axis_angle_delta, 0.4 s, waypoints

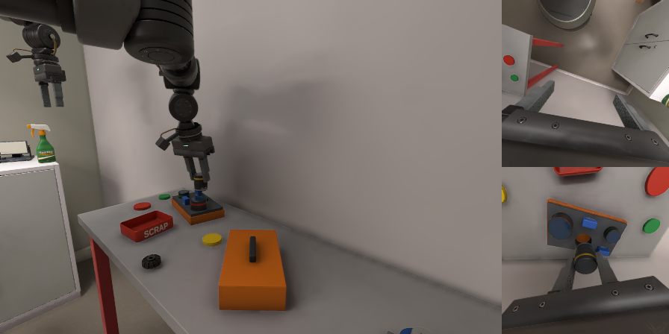R 644 -246 105, 24 2 -97, -11 99 0, 38. L 478 290 316, 0 0 -100, 0 100 0, 110. Base. Camera 169 -759 289, 80 56 -22, 57 -82 1

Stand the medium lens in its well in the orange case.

right position: -0.1 -0.2 -1.8; rotation: 0.50 0.87 0.01 0.2; gripper: 3.2
left position: 0.0 0.0 0.0; rotation: 0.68 -0.69 0.24 0.1
